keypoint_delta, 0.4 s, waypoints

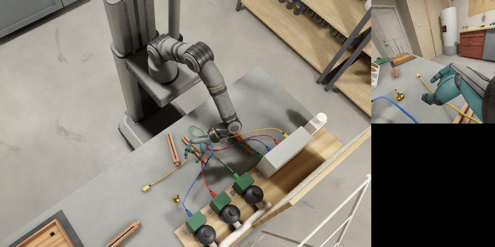R 75 1248 444, -30 55 -78, -93 -1 36, 20, tips 13 17 104, 13 62 106, 5 37 62. Base. Camera 1350, 4 90 43, 100 -4 0

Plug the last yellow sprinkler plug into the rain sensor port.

R404531421422499530440499557t501500500i500501500m500499499 B500500500
